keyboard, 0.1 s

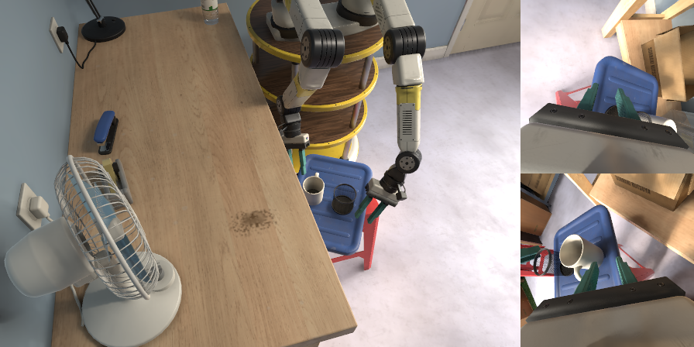R 125 1130 903, 14 82 -56, -87 37 32, 40. L 349 1136 698, -41 87 -27, -90 -35 25, 40. Camera 1682, -1 78 62, 100 2 0

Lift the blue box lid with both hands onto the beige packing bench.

R> d1 f12 L> f12 w1
